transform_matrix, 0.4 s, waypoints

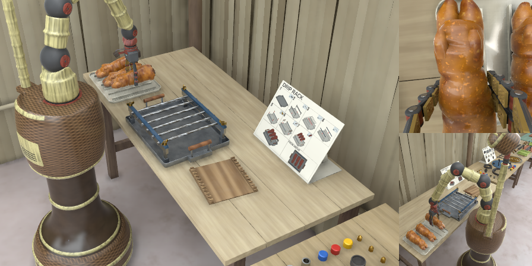R 528 63 91, 0 0 -100, 41 91 0, 75. Base. Camera -1076 -1767 1462, 62 53 -58, 65 -76 0
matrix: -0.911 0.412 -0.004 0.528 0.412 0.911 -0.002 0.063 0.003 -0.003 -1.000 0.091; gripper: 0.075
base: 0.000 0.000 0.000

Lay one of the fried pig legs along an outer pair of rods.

matrix: -0.915 0.404 -0.013 0.490 0.404 0.914 -0.012 -0.061 0.007 -0.016 -1.000 0.158; gripper: 0.071
